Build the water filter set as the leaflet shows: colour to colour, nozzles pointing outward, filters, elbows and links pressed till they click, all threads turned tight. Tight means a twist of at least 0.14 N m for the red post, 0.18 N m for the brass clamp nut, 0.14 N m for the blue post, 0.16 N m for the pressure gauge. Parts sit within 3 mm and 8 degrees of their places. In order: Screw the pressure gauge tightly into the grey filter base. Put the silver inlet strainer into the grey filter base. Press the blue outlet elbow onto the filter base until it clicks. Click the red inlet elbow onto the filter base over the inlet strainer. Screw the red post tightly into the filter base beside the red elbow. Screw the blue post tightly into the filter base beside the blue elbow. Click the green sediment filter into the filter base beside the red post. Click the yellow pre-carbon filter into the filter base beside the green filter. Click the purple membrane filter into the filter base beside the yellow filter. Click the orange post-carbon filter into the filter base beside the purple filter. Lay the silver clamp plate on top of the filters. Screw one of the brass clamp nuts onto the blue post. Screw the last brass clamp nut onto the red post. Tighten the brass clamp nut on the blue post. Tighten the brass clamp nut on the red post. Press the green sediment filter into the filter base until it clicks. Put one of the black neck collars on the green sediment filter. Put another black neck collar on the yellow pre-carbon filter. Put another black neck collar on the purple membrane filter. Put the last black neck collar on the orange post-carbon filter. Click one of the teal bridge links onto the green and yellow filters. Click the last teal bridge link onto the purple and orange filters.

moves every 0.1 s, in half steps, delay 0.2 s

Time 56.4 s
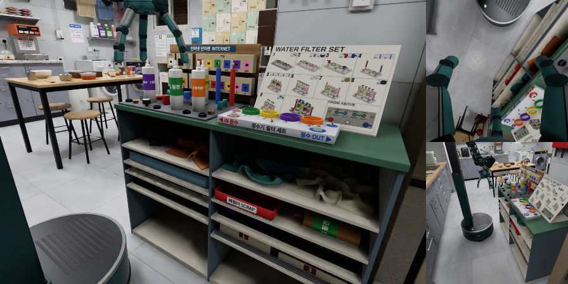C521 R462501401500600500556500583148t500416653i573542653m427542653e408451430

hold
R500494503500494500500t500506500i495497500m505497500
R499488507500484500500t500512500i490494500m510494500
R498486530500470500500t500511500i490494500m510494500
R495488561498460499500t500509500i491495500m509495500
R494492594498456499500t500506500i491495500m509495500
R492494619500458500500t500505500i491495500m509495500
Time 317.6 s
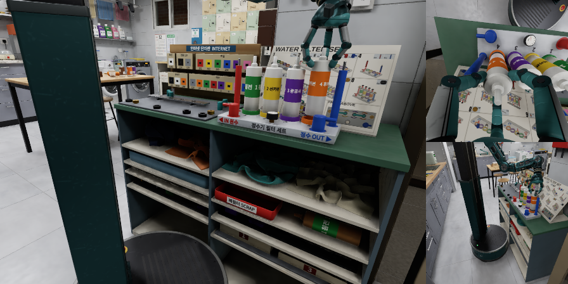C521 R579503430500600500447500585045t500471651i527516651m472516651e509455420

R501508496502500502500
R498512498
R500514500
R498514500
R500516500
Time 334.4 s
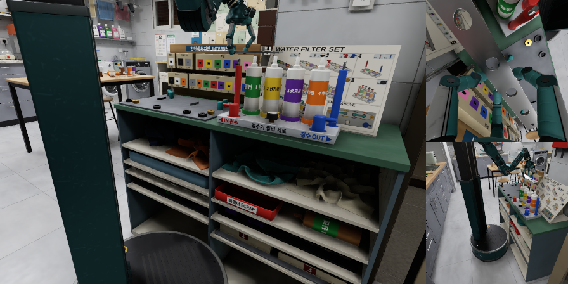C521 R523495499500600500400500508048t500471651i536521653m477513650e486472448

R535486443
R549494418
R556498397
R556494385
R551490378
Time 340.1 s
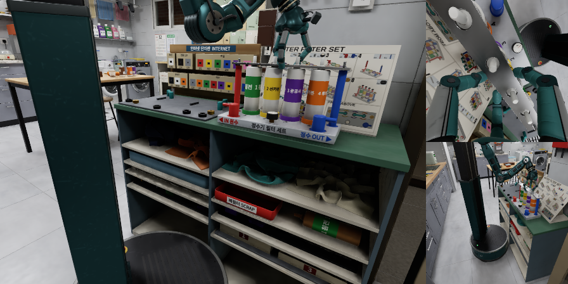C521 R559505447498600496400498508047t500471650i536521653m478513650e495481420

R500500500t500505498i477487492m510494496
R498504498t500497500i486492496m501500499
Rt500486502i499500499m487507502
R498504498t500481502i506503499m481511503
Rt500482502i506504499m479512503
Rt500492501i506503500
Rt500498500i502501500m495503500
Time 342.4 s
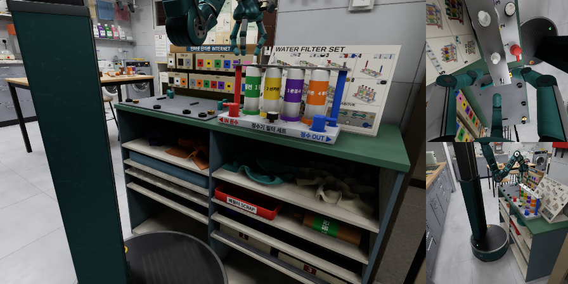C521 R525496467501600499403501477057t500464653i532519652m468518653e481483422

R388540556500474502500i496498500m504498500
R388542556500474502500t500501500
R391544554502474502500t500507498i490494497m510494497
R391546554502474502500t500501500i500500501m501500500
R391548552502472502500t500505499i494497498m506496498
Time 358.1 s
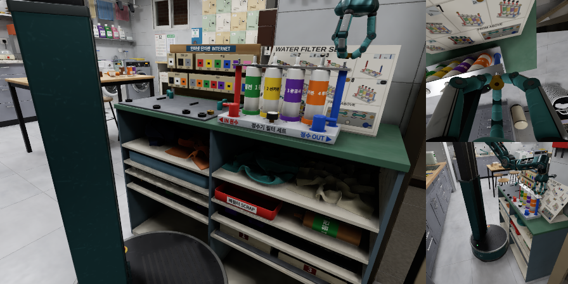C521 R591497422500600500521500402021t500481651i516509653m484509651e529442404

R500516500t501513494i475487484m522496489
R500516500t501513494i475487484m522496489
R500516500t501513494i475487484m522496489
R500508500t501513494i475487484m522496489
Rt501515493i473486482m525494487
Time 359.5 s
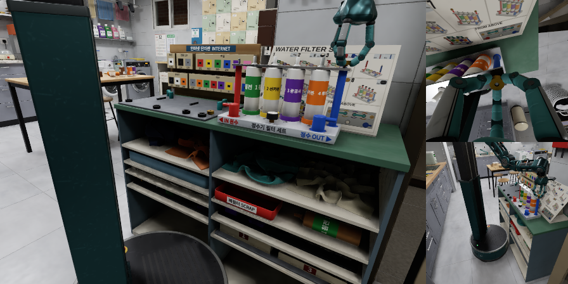C521 R591501422500600500521500402020t500481651i515509652m484509651e529441404

R500504500500596500500t501519490i471484480m530491483
R500506500500602500500t501519490i471485480m529491483
R500506500500602500500t501519490i471485481m529491483
R498504500500602500500t501519490i471485481m529491483
R498504502500604500500t501519490i471485481m529491483
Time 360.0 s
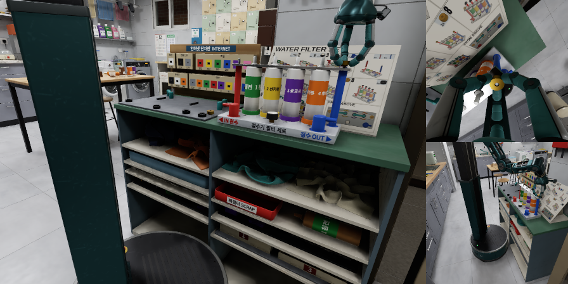C521 R591501422500600500462500407020t500481651i515509652m484509651e519450404

R500506502500600500500t501516492i475487484m525491486
R500504502500570500500t500507497i489494495m511497495
Rt500499500i500500501m500500501
R500504500500508500500t500499500i501500500m499501500
R500506500500498500500t500498500m499501500
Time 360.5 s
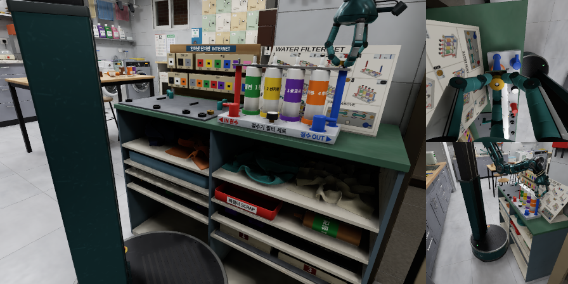C521 R591501422500600500406500465021t500481651i516509653m484509651e511455408

R500502500500462500500t500498500i501501499m499501499
R498494500500414500500t500496500i502501499m497502499
R500492500500384500500t500498500i502501499
R502496500502376500500t500500499m498501500
R504498501502376500500t500501500
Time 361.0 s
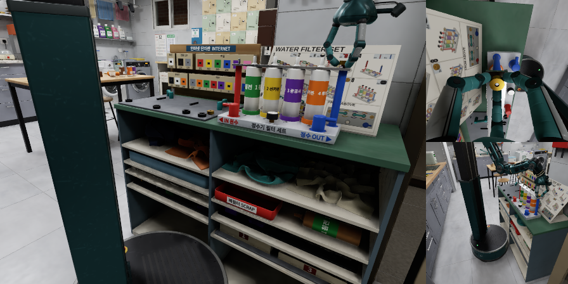C521 R591501422499600499418499443028t500477651i519511653m481511651e512455407

R504498501502376500500t500499501i499500500m499501501
R502500500500376500500t500501501i497498500m502499501
R500500500500378500500t500503501
R500498502502416500500
Rt500504500m504498500
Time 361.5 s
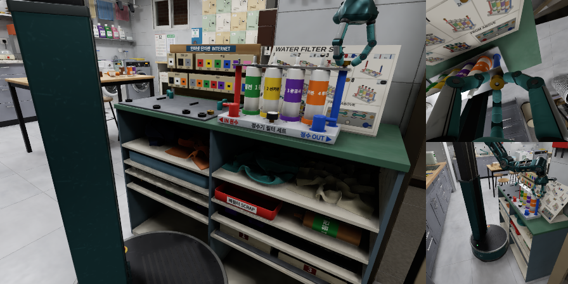C521 R591501422500600499516499401030t500476652i519511652m479512652e528443404

R500500500500534500500t500503498i494497497m506497497
R500500498498588500500t500510495i485491492m515491492
R498500500500618500500t500517491i478487486m523487486
R498500500500624500500t500520489i476486484m525486484
R498498500500624500500t500520489i475485483m525485483
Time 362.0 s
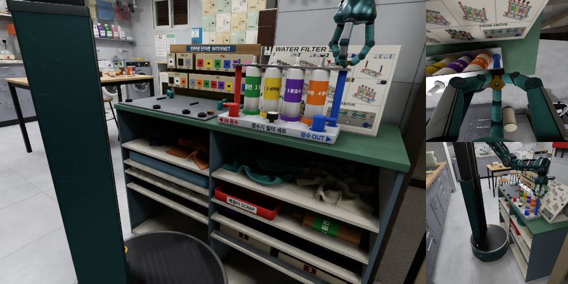C521 R591501422500600499524499403023t500480651i516509651m482510651e530441404

R498498502500624498500t500517491i478487486m521487487
R498498502500624498500t500507497i490494495m509494495
R498498502498618498500t500499500i501500500m500500501
R498498502498544498500t500499500m499501500
R498500502500450498500t500498500i501501500m499501500
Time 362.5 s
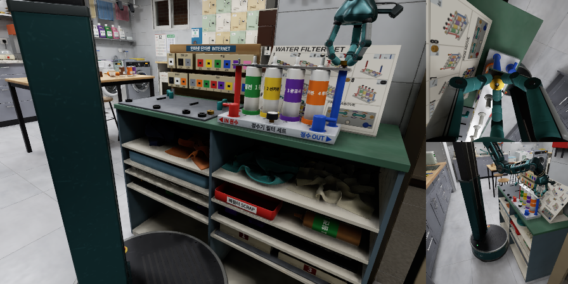C521 R591501422499600500423499436021t500481651i515509651m483510651e513454406

R500502500500392500500t500498500i501500500m498501500
R502500498500378500500t500498500i501501499m498501500
R504500501500376500500
R502500500500376500500t500499501i501501500m500500501
R502498500500376500500t500502501i502501501m503498501
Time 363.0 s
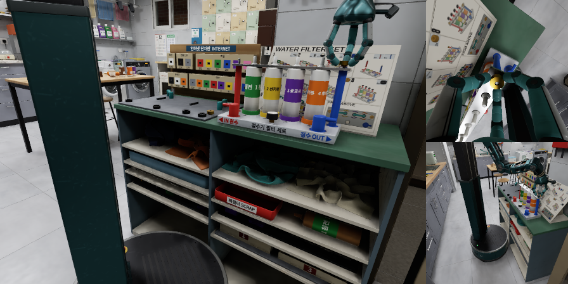C521 R591501422500600499451499413028t500477651i519511652m481511652e517451405

R502498502502380500500t500503501i502501501
R500498502502416502500t500502500m501500500
Rt500507497i490494496m510494495
R500500498500532500500t500514493i480488490m520488488
R502500500498588498500t500518491i476486486m525486484
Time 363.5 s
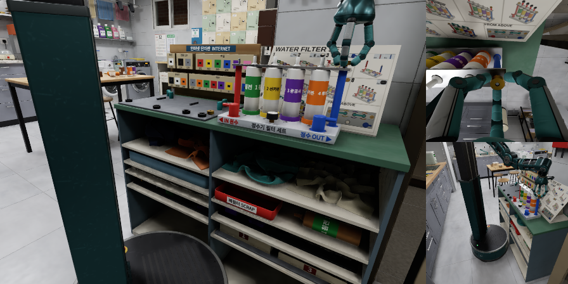C521 R591501422500600500548500412028t500479652i521512652m481511653e534436405

R500498500498618498500t500513494i483490491m519489489
R500498500500624498500t500514493i482490490m520488488
R500498500502624498500t500516491i479488487m522487485
R500498500500624500500t500515492i481489488m520488487
R500498500500624500500t500506497i491495496m509495495
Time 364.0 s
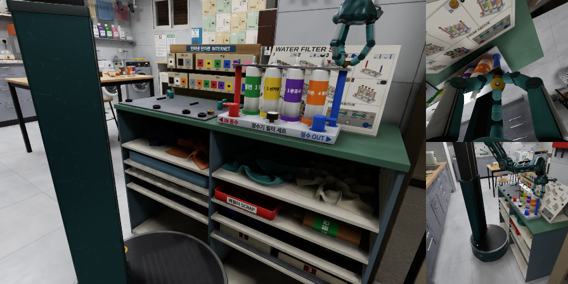C521 R591501422500600499480499402021t500482651i517510651m484509652e522448404

R500498500500618498500t500499500i500500501m499500500
R498498500500544498500t500499500i501501500
R498498500500448500500t500498500i502501500m499501500
R498502500500392502500t500498500m498501500
R502502498500378500500t500497500i502501500m497501500
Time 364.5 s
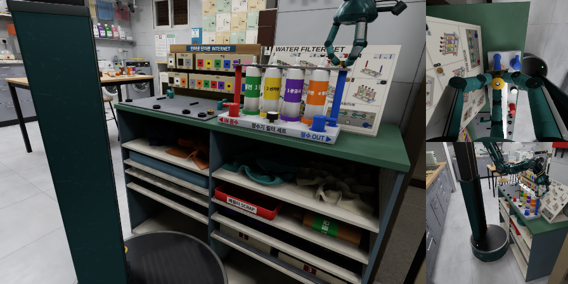C521 R591501422500600500410500456024t500480651i518511652m482510652e511455408

R502500500502376500500
R502498500502374500500t500499501i500500501m500500501
R502498500500376500500t500502501i497498501m503498501
R500500502500380500500
R500498502502416502500t500504501i497498500
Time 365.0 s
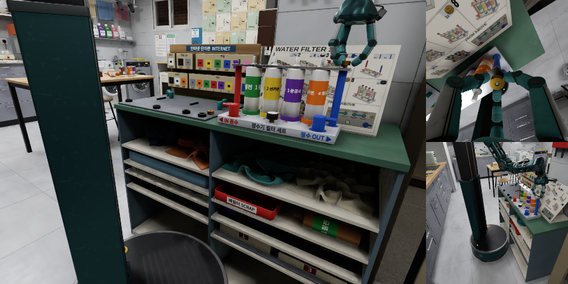C521 R591501422500600499494499400030t500477651i520512652m480512652e524446404

R500498502502464502500t500505498i493496497m507496496
Rt500512494i483490490m518490489
Ri484491491m518490490
Rt500509496i486492492m516491492
Rt500511495i483490490m518490490
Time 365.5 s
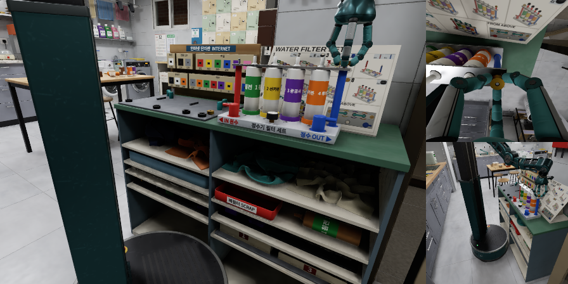C521 R591501422500600500551500414022t500481651i517510652m483510652e535435405

Ri482490490m519489490
R502496500
hold
Rt500513494i480489489m520488488
Rt500514493i479488487m522487486
Rt500515492i477487486m524486485
R502496502500518498500i478487486m523487485
R502498500498564498500m523487486
R502498500498604498500t500514493
R502496500500622498500
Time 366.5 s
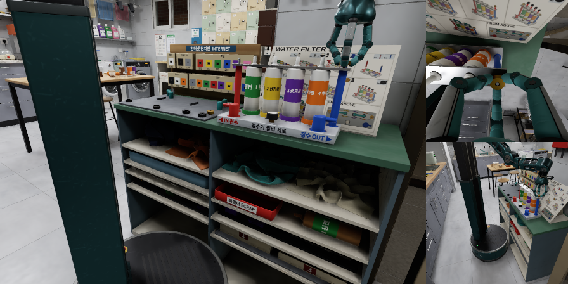C521 R591501422500600500547500412021t500482651i516509652m483510652e534436405

R502496500502624498500
R500498500502624498500
R500496500500624498500t500509496i486492492m515492492
R500496502500624500500t500502499i497499499m503499499
R500496502500586498500t500499500i501500500m499500500
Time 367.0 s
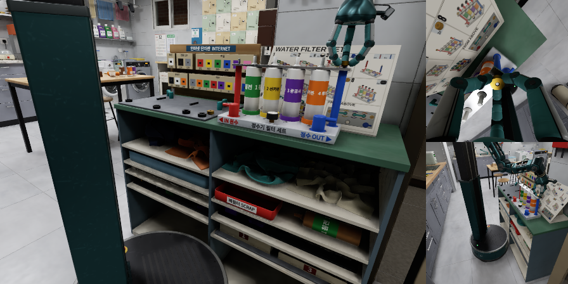C521 R591501422499600500449499414021t500482651i516509652m483510652e517451405

R500498502500496498500t500499500i501501500m499501500
R498502500500416500500t500498500m498501500
R498502498500380502500t500497500i501500499m498501500
R502500500500376502500t500496500i502501499m497502500
R502500500502376500500
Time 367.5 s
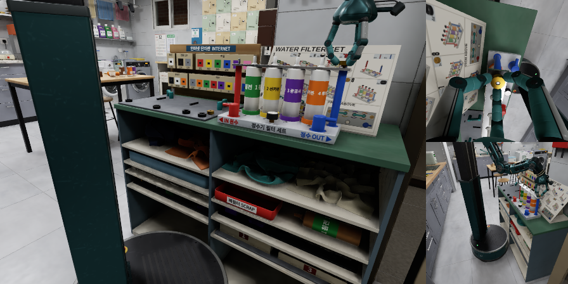C521 R591501422500600499425499434026t500480651i519511653m481511653e513454406

R502500500502376500500t500503501i497498501m503498500
R500500500502376500500t500503501i498499501
R500498502502394500500t500503501i497498501
R500498502502440500500t500503498i495497497m506496497
R502498500500500500500t500512494i484491491m517490490
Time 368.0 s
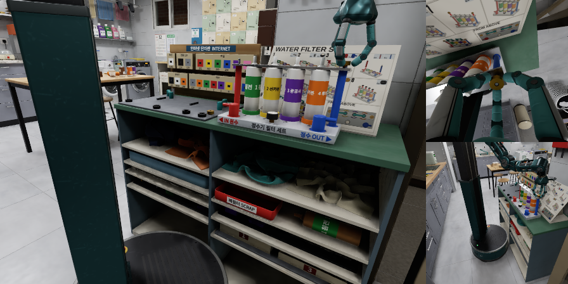C521 R591501422500600499527499404026t500479652i519511653m481511653e530440404

R502500500498562500500t500518490i476486484m526485483
R502498500498604500500t500513494i482490490m520488488
R500498500500622498500t500515493i480489488m522487486
R500498500500626498500t500517491i477487485m525486484
R500498500500624500500t500519490i474485483m528484482
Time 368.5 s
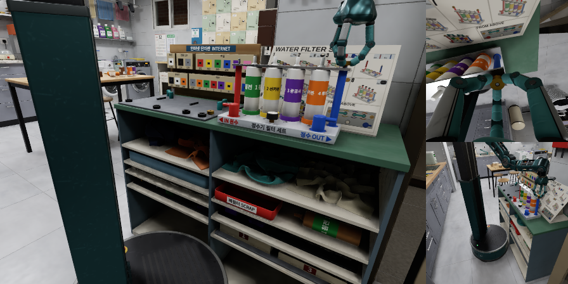C521 R591501422499600499514499401021t500482651i516509651m483510652e528443404

R500498500500624500500t500512495i484491491m517490491
R498498502500624498500t500502499i497498499m503498499
R500498502500588498500t500499500i501500500m499501500
R498498502500496500500t500498500i501501500m499501500
R498500500500416502500i501500499m498501499
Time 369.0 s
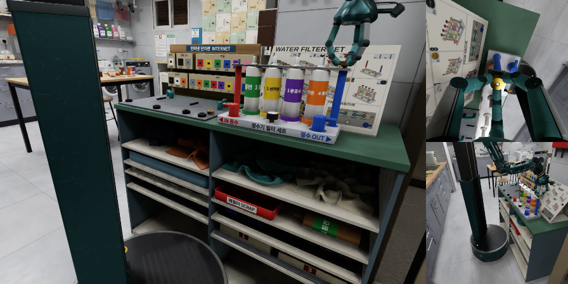C521 R591501422499600500416499445022t500482651i517510652m483510652e512454407

R500502500500380500500t500497500i501501499m498501500
R502502500502374500500t500497500m497502500
R502500500502374500500t500498500i501501500m498501500
R502498500500376500500t500502501i498499501m503498500
R500498500500376500500
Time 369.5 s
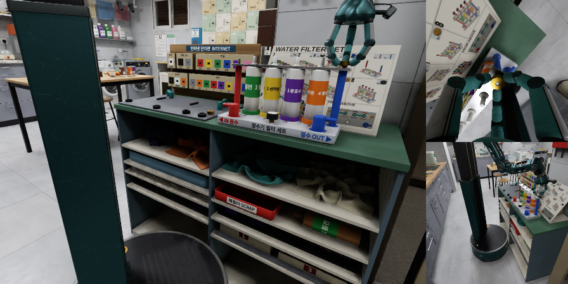C521 R591501422500600499461499408029t500478651i520511651m480511652e519450405

R500498502502396500500t500503501
R500498502502442502500t500502499i497498498m503498498
R502500500500500500500t500510495i486492493m514492492
R502500498498562500500t500518491i477487486m524486485
R502498498500604498500t500513494i482490490m520489489
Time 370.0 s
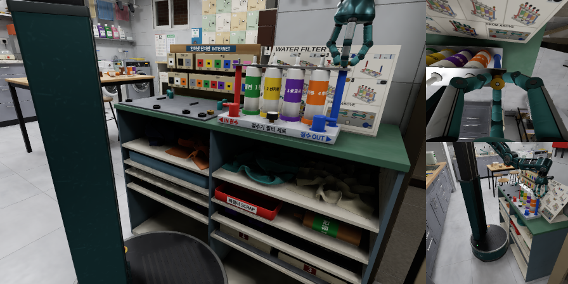C521 R591501422500600500550500413025t500480652i518510652m481511653e535436405

R500498500500622498500t500515492i480489488m522487487
R500498500500624498500t500517491i478487486m524486485
R500498500500624500500t500519489i475486483m526485482
R500498500500624500500t500512494i484491491m517490491
R498498500500624498500t500502499i497498499m503498499
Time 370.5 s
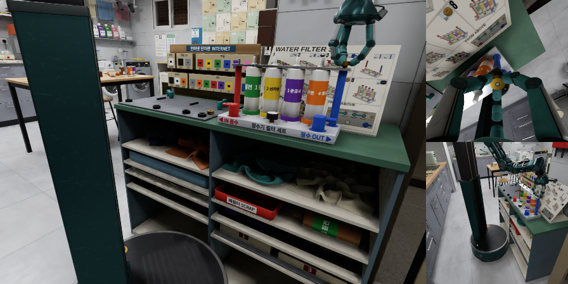C521 R591501422500600499469499405021t500482651i516509651m483510651e520449404

R498498502500586498500t500499500i501500500m499500500
R498498502500496500500t500498500i501501500m499501500
R498500502500416502500t500498500i501501500m498501500
R500502500500380500500t500498500i501501499m498501500
R502502500502374500500t500498500m498501500
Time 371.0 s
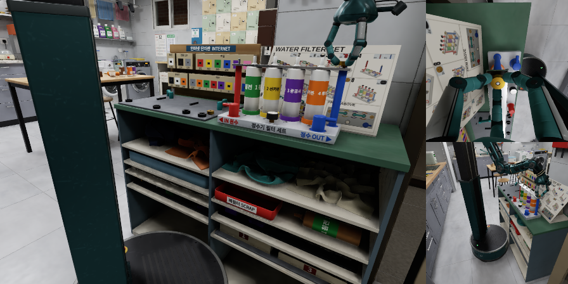C521 R591501422499600500413499450025t500480651i519511652m482510652e512455407

R502500500502376500500
R502498500502376500500t500502501i498499501m503498500
R502498500500376500500
R500498500502394500500m503498501
R500498502502440500500t500501499i498499499m502499499
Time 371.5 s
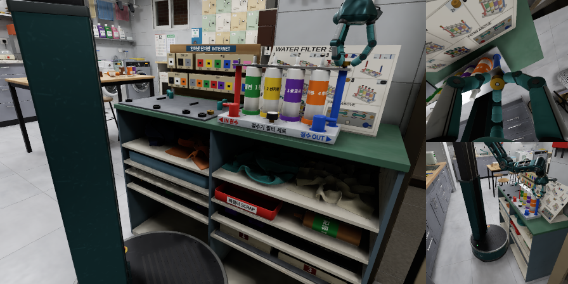C521 R591501422500600499505499400028t500478651i520511651m480511652e526444404

Rt500510495i487493493m514492492
Rt500518491i478487486m524486485
Rt500513494i482490490m520489489
R502498500500520500500i482490490
R504498499498564500500t500514493i480488488m521488487
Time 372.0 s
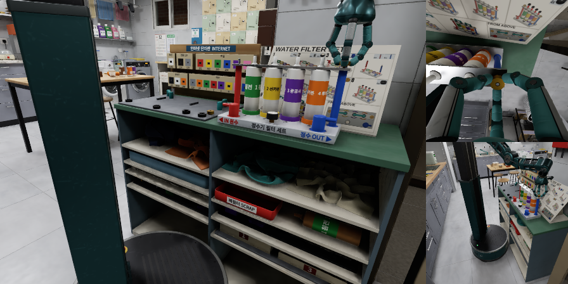C521 R591501422500600500551500414021t500482651i517510651m483510652e535436405

R502498498498604500500t500516491i477487485m524486484
R502498498500622498500t500518490i475486483m526485482
R502498500500626498500
R500498500500624498500
R500498500500624498500t500511495i484491491m517491491
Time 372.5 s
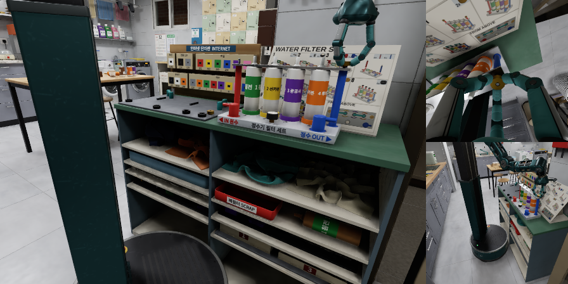C521 R591501422499600499491499400020t500483650i516509651m483510651e524446404

R498498500500624500500t500502499i497498499m503498499
R500498502500588498500t500499500i501500500m499500500
R498498502500496498500t500499500i501501500m499501500
R498500500500416500500t500498500m499501500
R500502498500380502500t500497500i501500499m498501500
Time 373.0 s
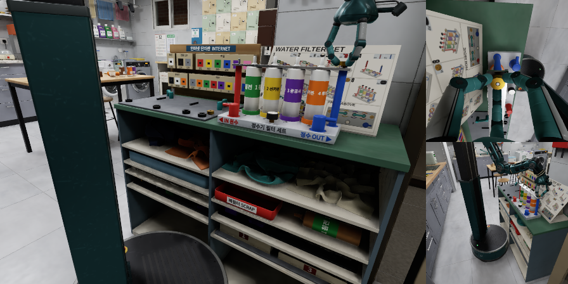C521 R592501422500600500410500457023t500482651i518510652m482510652e511455408

R502502500500376502500i501501499
R502500500502376500500
R502498500502376500500t500502501i499499501m503498500
R502498500500376500500
R500498502502394500500t500502501
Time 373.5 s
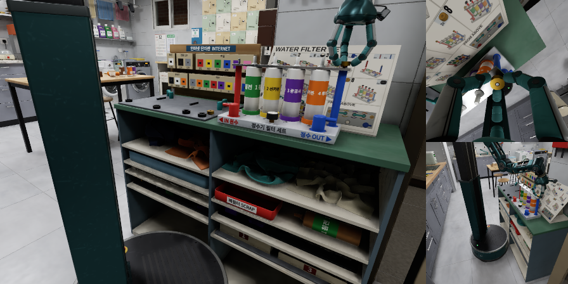C521 R591501422500600499482499402029t500478651i520511651m480512652e522447404

R500498502502440500500t500501500
R502500500500498500500t500509496i488493494m514492493
R502500498498562500500t500517491i478487487m524486485
R502500498498606500500t500520489i476486484m527484482
R500500500500624498500t500519490
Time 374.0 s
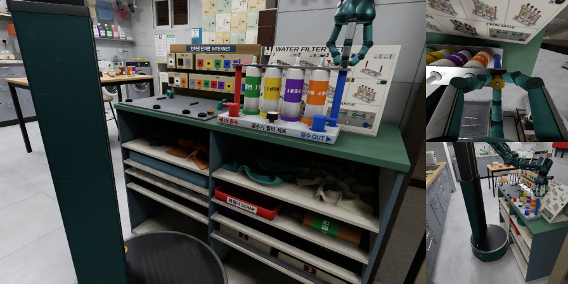C521 R591501422500600500548500412023t500481652i517510651m482511653e534436405

R500498500500624498500t500519490i476486484m527484482
R500498500500624498500
R500498500500624500500t500512494i484491491m517490490
R498498500500624500500t500502499i497498499m503498499
R500498502500586498500t500499500i501500500m499500500
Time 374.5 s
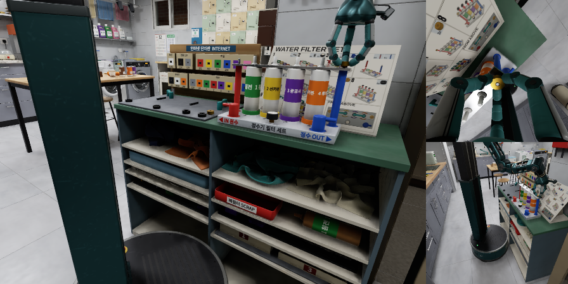C521 R591501422499600499449499414020t500483651i516509651m483510652e517451405

R498500502500496498500t500499500i501501500m499501500
R498500500500416500500t500498500i501501500m499501500
R500502498500380502500t500498500m498501500
R502500500500374500500t500497499i502501499m497501499
R502500500502376500500
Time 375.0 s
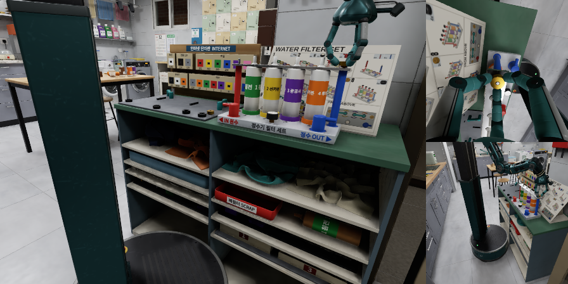C521 R591501422500600499425499434026t500480651i519511652m481511652e513454406

R502500500502376500500t500502501i498499501m503498500
R502498500502376500500t500501502i499499502m502499501
R500498502502396500500i498499501m502499501
R500498502500440502500t500501500i498499499m502499499
R500500500500498500500t500510495i487492493m514492493
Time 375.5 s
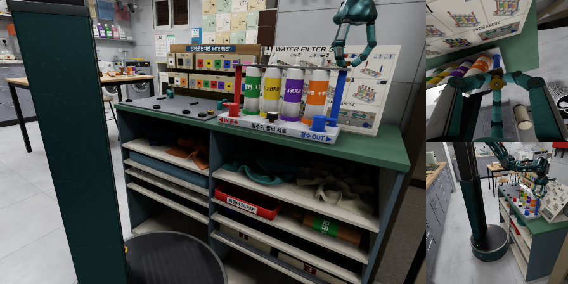C521 R591501422500600500527499404027t500479652i519511652m481511652e530440404

R502500500498562500500t500518490i477487485m524486485
R500500500498606500500t500516492i480489488m523487486
R500498500500622498500t500514493i483490490m520488488
R500498500500624498500t500516492i480488488m522487486
R500498500500624498500t500518491i477487486m525486484
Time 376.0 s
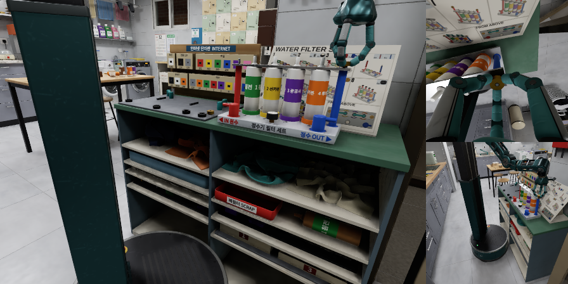C521 R591501422499600499513499401021t500482651i515509650m483510651e528443404

R500498502500624498500t500511495i486492492m516491491
R498498502500624498500t500502499i497498499m503498499
R500498502500588498500t500499500i501500500m499500500
R500498502500496500500t500498500i501501500m499501500
R498500502500416502500t500498500i501500499m498501500
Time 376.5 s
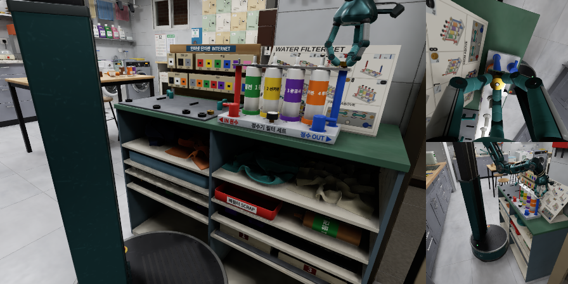C521 R591501422499600499417499445022t500481651i516509651m482510652e512454407

R500502500500380500500t500497500i501500499m498501500
R502502500502376500500t500498500m498501500
R502500500502376500500
R502498500500376500500t500502502i499499502m503498501
R502498500500376500500m503498501
